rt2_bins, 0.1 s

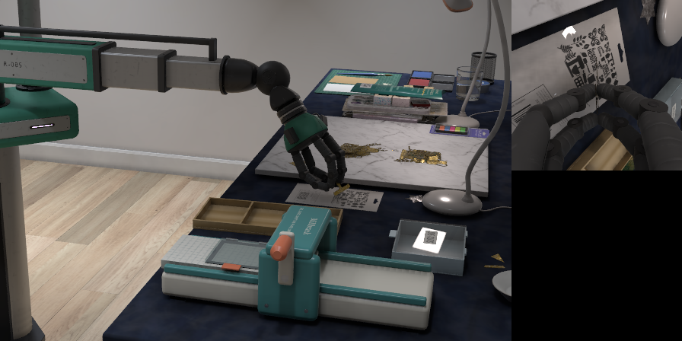R 688 563 41, 56 25 -79, 72 32 62, 0, tips 18 -6 147, 18 7 146, -18 8 146, -18 -6 146. Camera 2029 -420 621, -81 49 -32, 51 86 2

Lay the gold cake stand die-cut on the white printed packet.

0 128 128 124 125 135 127 255 128 128 128 128 128 128 128 128 128 128 128 128
